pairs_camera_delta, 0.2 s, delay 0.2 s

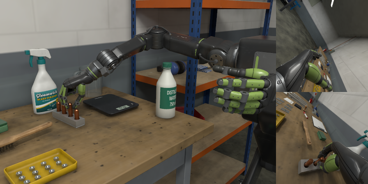R -256 51 967, -24 94 24, -93 -15 -33, 9, tips 16 34 124, 24 57 125, 6 59 125, -10 43 56, -22 41 51. L 166 -31 515, -97 -21 15, 22 -34 91, 96, tips 15 12 123, 21 -106 124, 4 -106 125, -13 -107 122, -28 -104 102. Camera 414, 0 -95 -30

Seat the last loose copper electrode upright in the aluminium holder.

R: position x=+0 y=+12 z=+4 rotation rx=+0.0 ry=-0.1 rz=+0.1 grip=-9 thumb thumb_x=+1 thumb_y=+15 thumb_z=-5 index index_x=-1 index_y=-5 index_z=-3 middle middle_x=-1 middle_y=-8 middle_z=-3 ring ring_x=+0 ring_y=+0 ring_z=+0 little little_x=+1 little_y=-1 little_z=+1 | L: position x=+0 y=+0 z=+0 rotation rx=+0.0 ry=+0.0 rz=+0.1
